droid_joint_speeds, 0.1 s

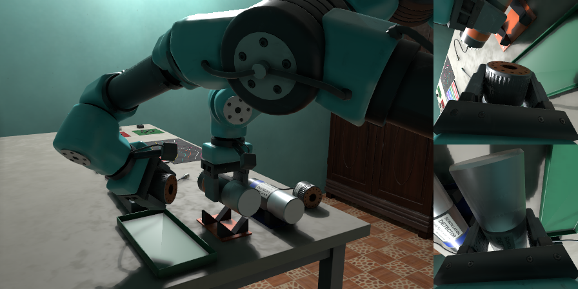R joints -23 56 84 -25 49 65, 700 -6 87, 3 1 -100, 41 91 2, 58. L joints -3 65 46 28 79 3, 780 107 109, -16 -73 -67, -19 68 -71, 57. Camera 297 616 359, 55 -80 -23, -83 -56 0

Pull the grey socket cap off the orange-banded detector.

[0.05, 0.14, 0.03, -0.11, -0.16, 0.12, 0.49, 0.00, 0.00, -0.01, 0.00, 0.00, 0.00, 0.49]
